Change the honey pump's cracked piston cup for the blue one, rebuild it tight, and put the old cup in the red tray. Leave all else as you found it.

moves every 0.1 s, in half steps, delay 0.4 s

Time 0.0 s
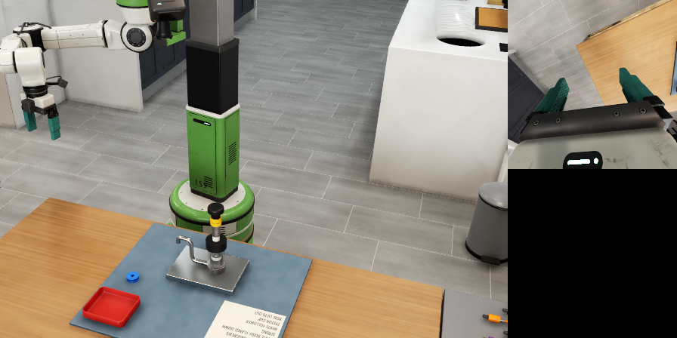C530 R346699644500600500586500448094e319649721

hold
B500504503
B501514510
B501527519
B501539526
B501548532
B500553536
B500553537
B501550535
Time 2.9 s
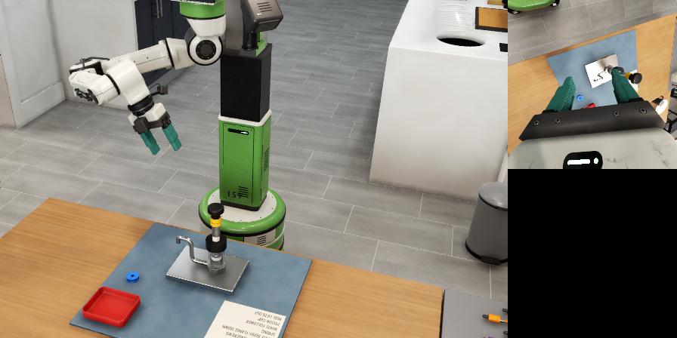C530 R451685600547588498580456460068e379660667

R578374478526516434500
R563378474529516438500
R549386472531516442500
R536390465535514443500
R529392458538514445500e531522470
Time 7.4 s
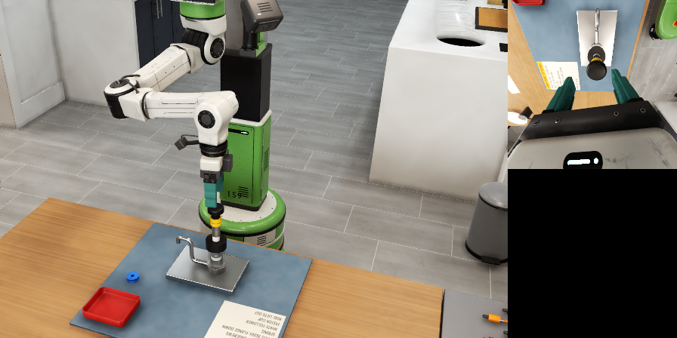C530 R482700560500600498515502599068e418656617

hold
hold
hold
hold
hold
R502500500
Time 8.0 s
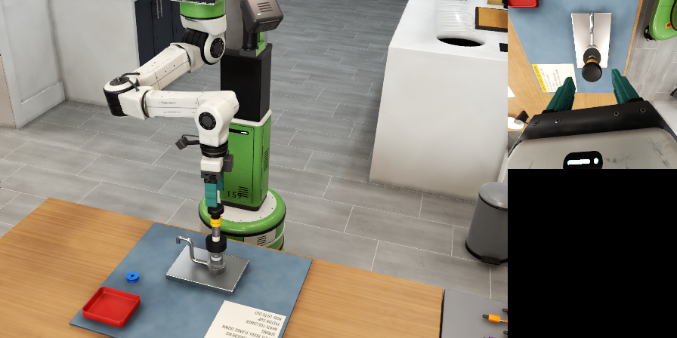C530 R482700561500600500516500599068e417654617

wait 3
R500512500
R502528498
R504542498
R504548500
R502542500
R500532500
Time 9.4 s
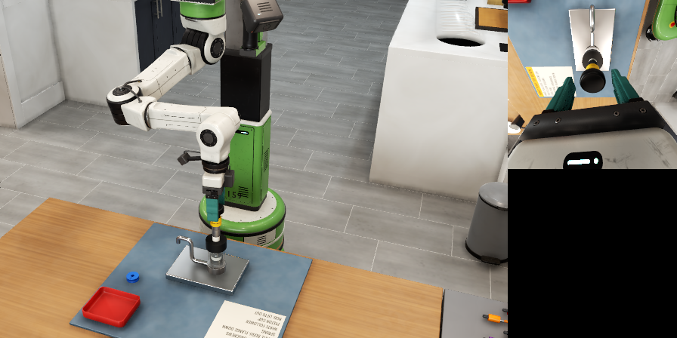C530 R483712561500600500516500599068e419661617

hold
hold
R500500502500500500460
R500500502500500500460
R500500500500500500460
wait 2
R500498502500500500460
R500498502500500500460
R500500500500500500460
R500500500500500500490
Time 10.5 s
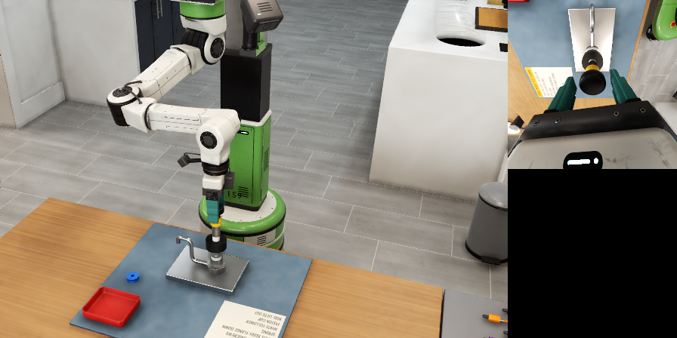C530 R483712561500600500516500599059e419662617

R500500500500500500490
R500496500500500500490
R500490500e498488498
R500482500
R500474500
R500468500
R500472500
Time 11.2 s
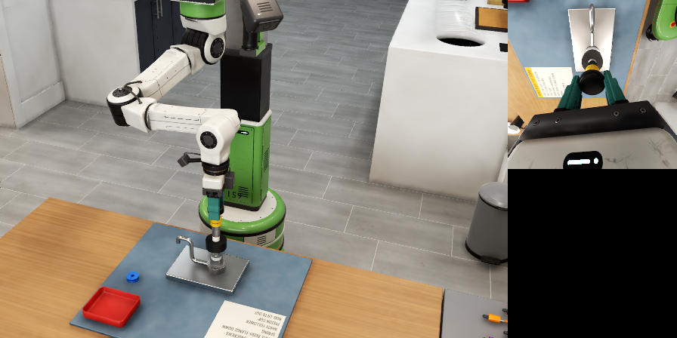C530 R483712561500600500516500599042e419662617

R500482502
R500490502
hold
hold
hold
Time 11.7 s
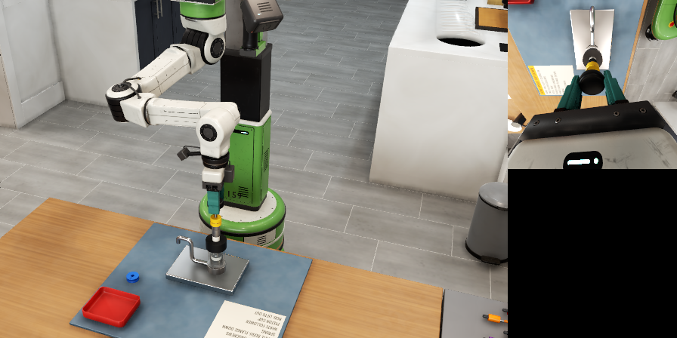C530 R483707561500600500516500599042e418658617

R506486499
R514476498
R534498496
R552534494500502500500
R569564492e554528477
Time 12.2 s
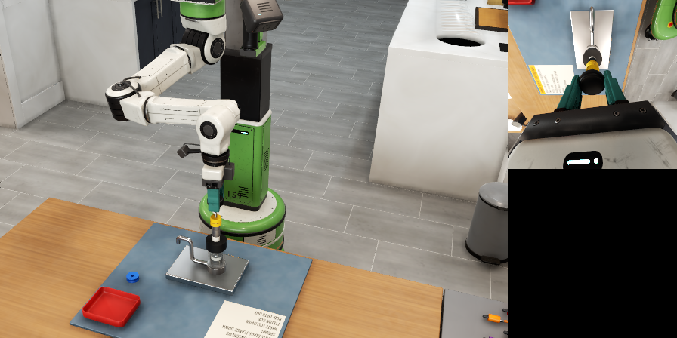C530 R483706561500600500516500599042e418657617

R578574493500502500500e562534478
R582580492500502500500e568536480
R581580490498504500500e571538483
R581580490e575536485
R581580490500502498500e577536489
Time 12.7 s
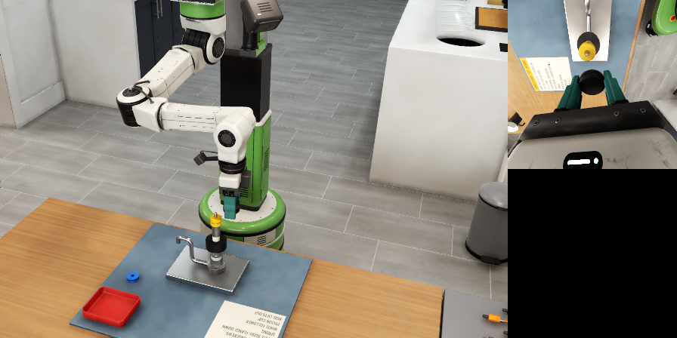C530 R495712559500600501517499599042e426659613

R581578490500502498500e582534492
R581578490e588532495
R581578490498504500500e593530501
R577580491e595530506
R560582493e584530512
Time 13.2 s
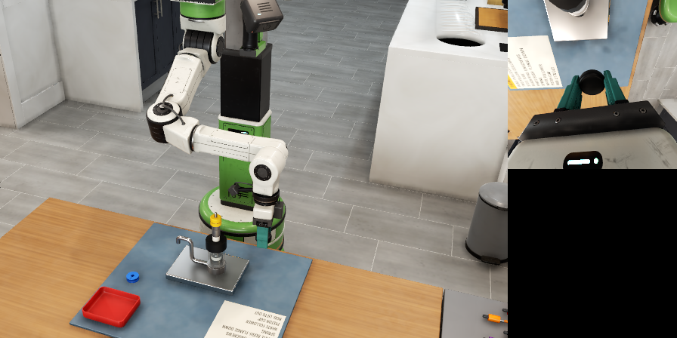C530 R519736556500600501519499598042e451671608

R540580495e566530516
R520560498e542524513
R506536499e519514508
R500514498
hold
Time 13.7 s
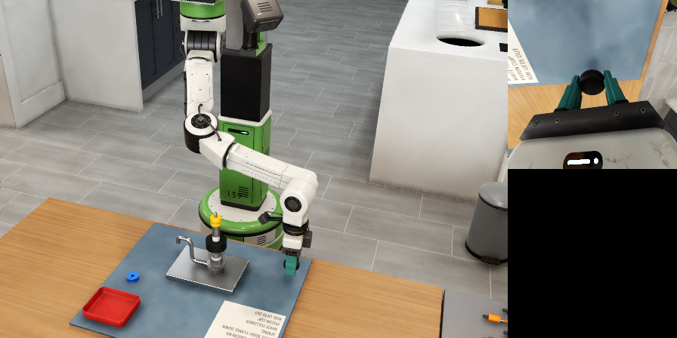C530 R536755555500600501521499598042e471677609

R500500500
hold
hold
R500500500500500500514
hold
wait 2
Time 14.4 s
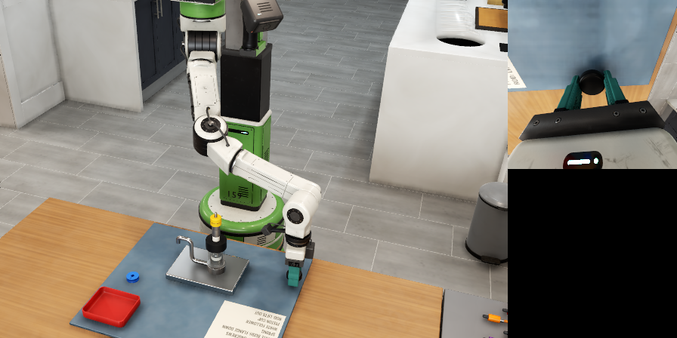C530 R537762554500600500521500598042e476680611

hold
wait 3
R500488500
R500466500
R498438500
R496412500
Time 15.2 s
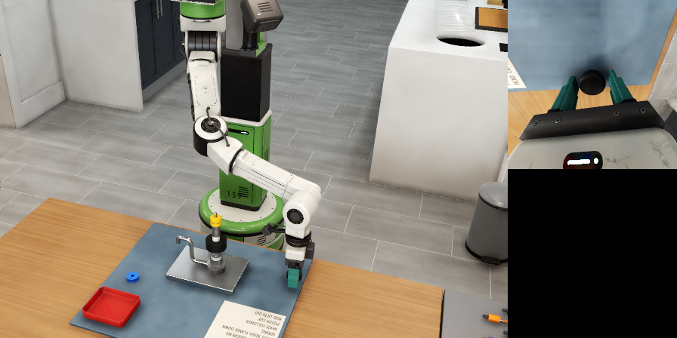C530 R537762554500600500521500598056e477680611

R494398503e463454480
R490394501e464450482
R482396502e464452484
R474396503e456454489
R460402505e450456490
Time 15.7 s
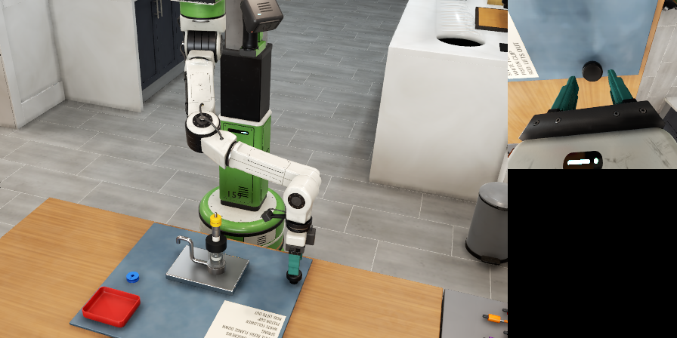C530 R537748554500600500521500598056e472676609

R445412509e437460496
R427430511
R409454511
R399478512
R395496513e407502528
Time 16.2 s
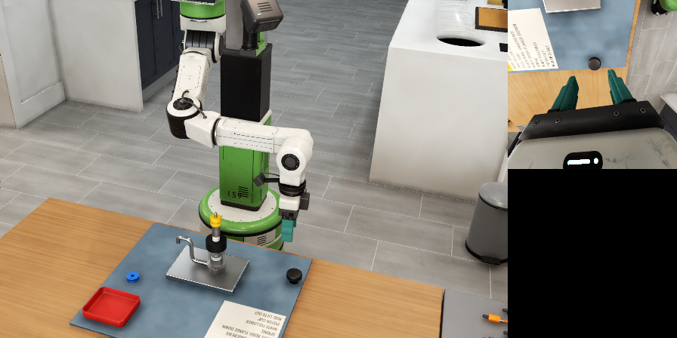C530 R530721555500600500521500598056e460664605

R395504515
R393506515
R401508512
R415514510
R441522509
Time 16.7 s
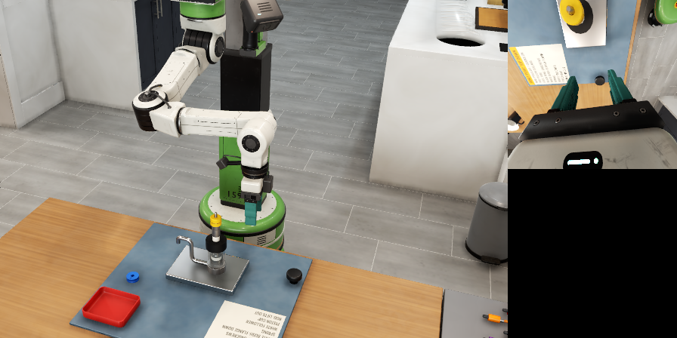C530 R505713558500600500521500598056e438661608

R470534506e480514517
R490532501e495510507
R498516500
R500504500
hold
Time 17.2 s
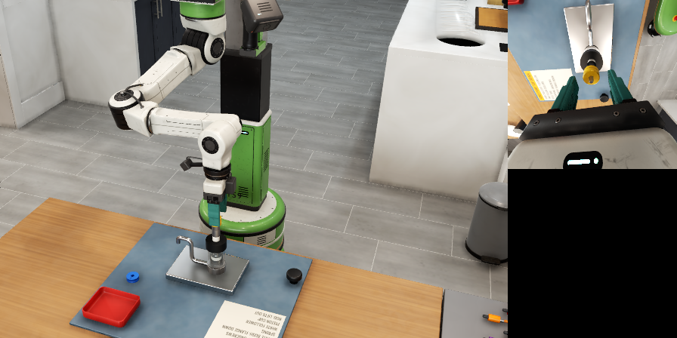C530 R483717561500600500521500598056e420664618

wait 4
R500498500500500500460
R500498500500500500460
R500500500500500500460
R500500502
hold
R500498500500500500460
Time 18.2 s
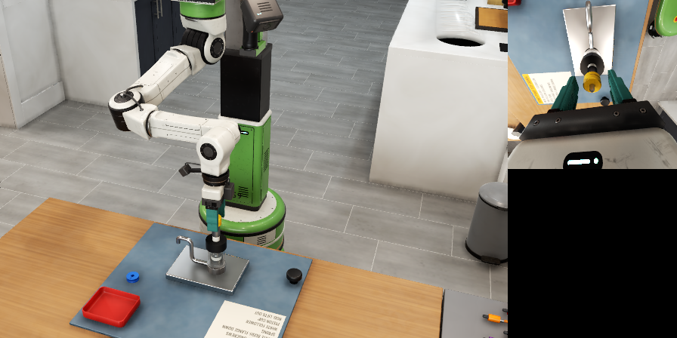C530 R483720561500600500521500598056e419666618

R500500500500500500460
R500500500500500500466
hold
hold
R500486500
R500464500
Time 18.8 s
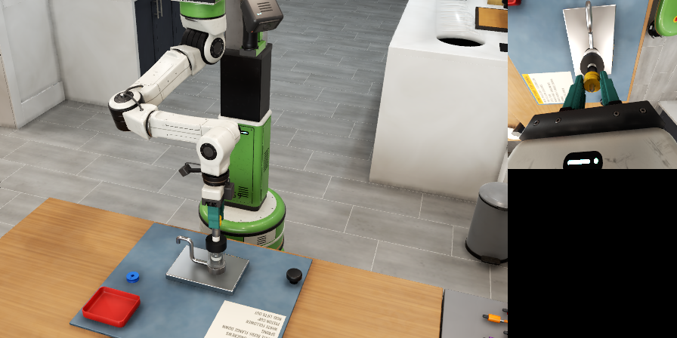C530 R483720561500600500521500598029e419666618

R500442502
R504430502
R515444504500502500500
R533482506e518488486
R554522510500502500500e530508484
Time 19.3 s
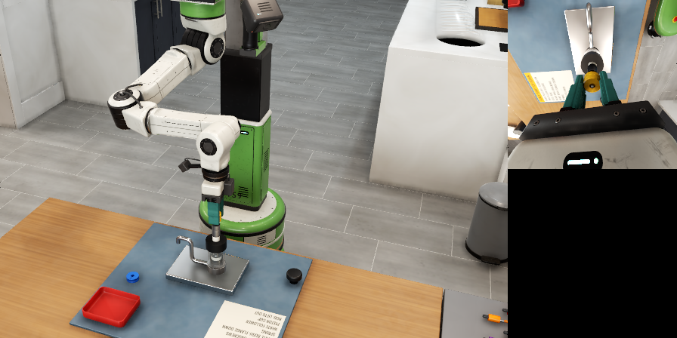C530 R483715561500600500521500598029e419664618

R570550512500502500500e542524483
R580566514500502500500e554536481
R585570516500504500500e558538483
R585570518
R585570516498502498500
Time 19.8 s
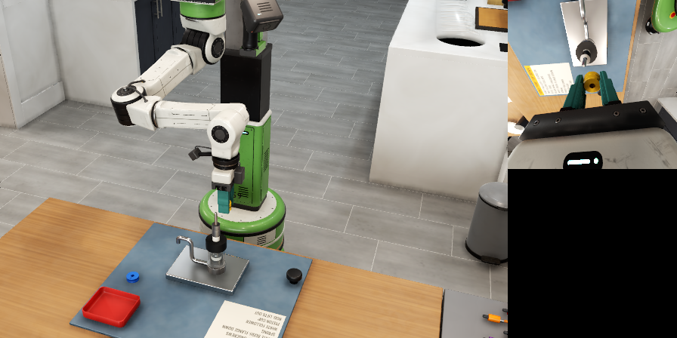C530 R491710563500600500522500597029e422660615

R585570516498502498500
R585568516500504500500
R585568516500504500500
R583570516e574528497
R583570516498502498500e574526499
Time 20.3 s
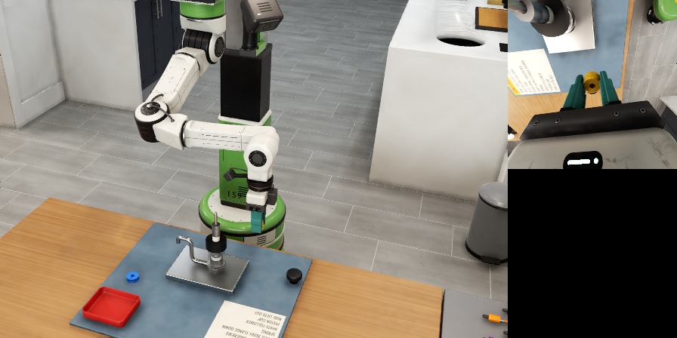C530 R513729567500600500525500597029e438670611

R583570516498504498500
R570572514
R547574508500502500500
R527564505
R510544503
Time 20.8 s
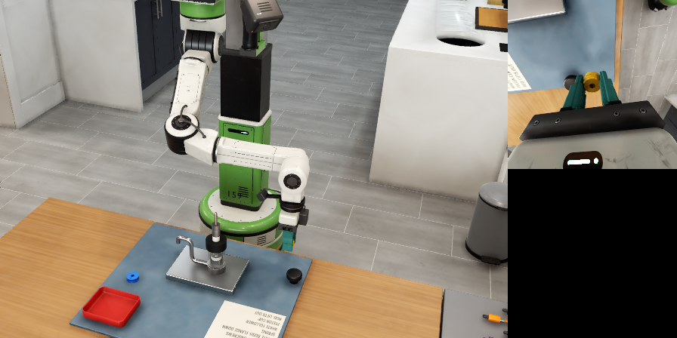C530 R535748571500600500528500596029e457678610

R502522500
hold
hold
R500500500500500500515
hold
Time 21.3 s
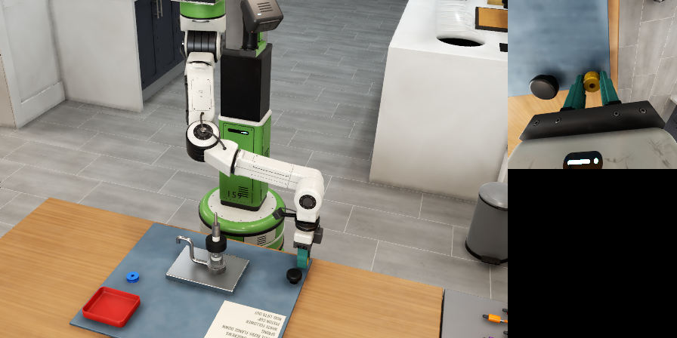C530 R545764573500600500529500596029e471686613

hold
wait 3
R500496502
R500478502
R500454500e486476488
R498426498e479462480
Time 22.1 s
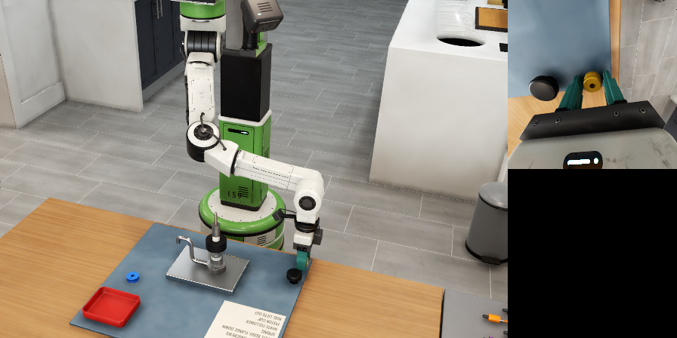C530 R545764573500600500529500596044e471686613

R496406498e475458481
R492396497e475456481
R485394494e475452481
R477398491e470452484
R466404486e464454486
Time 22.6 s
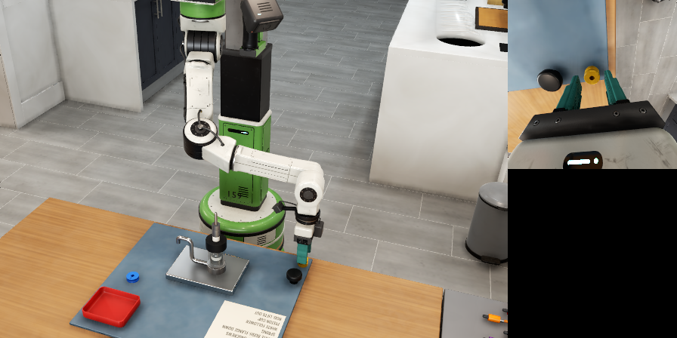C530 R545755573500600500529500596044e469682611

R445424479
R424446469
R409474463
R403494462
R401506464e433498514
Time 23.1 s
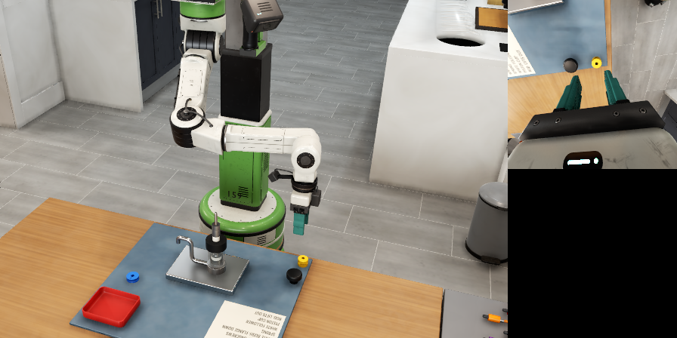C530 R539728571500600500529500596044e461670606

R401508466e435496516
R398510474e432500522
R398512486e429506529
R400516504e426512535
R405518516e426514539
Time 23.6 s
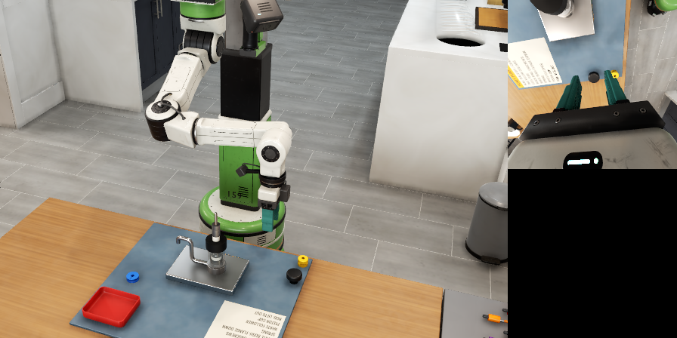C530 R516722561500600500529500596044e444667608

R424514519
R447508514
R475504509
hold
hold
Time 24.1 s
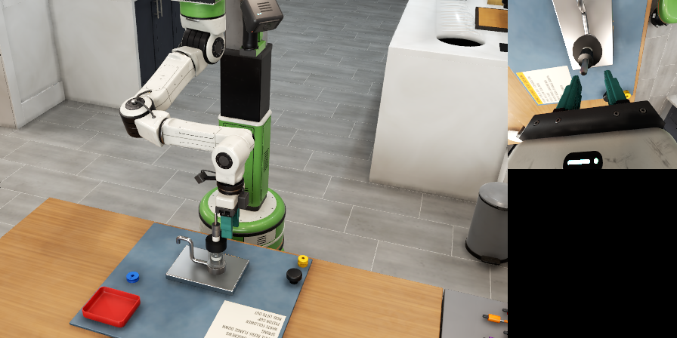C530 R488726560500600500529500596044e422670618

R500500500
hold
hold
hold
R500498500500500500460
R500498500500500500460
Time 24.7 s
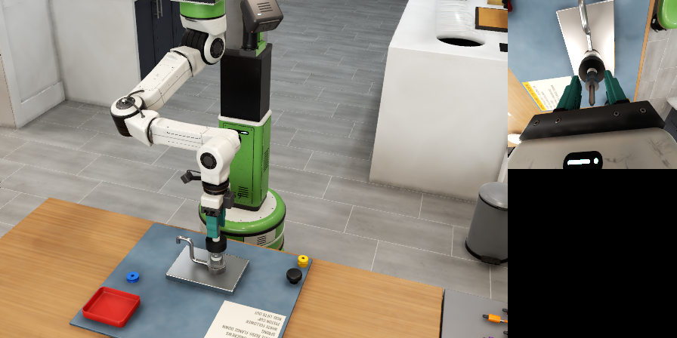C530 R483727561500600500529500596044e420670620

R500500500500500500460
hold
hold
R500498502500500500464
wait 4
R500486500
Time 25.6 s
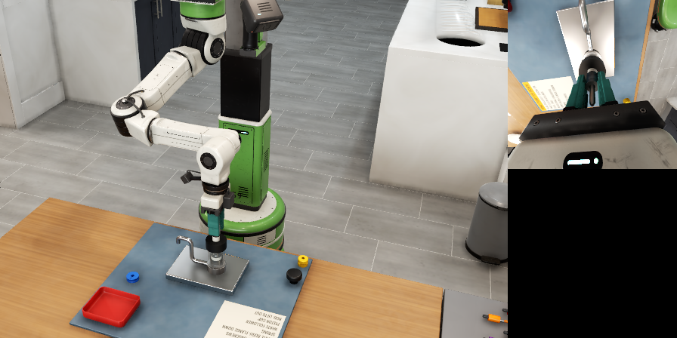C530 R483727561500600500529500596022e420670620

R500462500
R500432500
R500406500e493448489
R500392500e492432487
R500386500e492406485
R508398503e498412486
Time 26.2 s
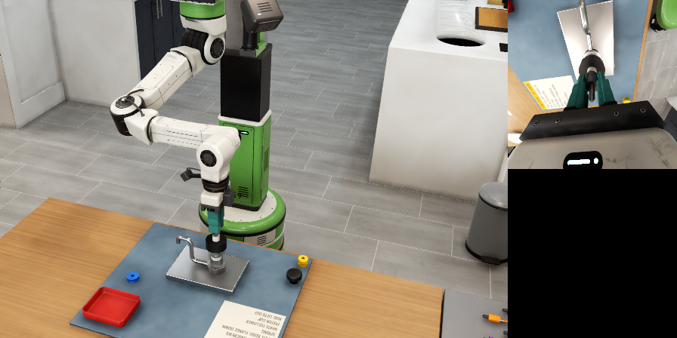C530 R483724561500600500529500596021e419669619

R523420509e508434487
R551450518e522442483
R580478529500502500500e536456478
R597494536e551480472
R606502540e561498468
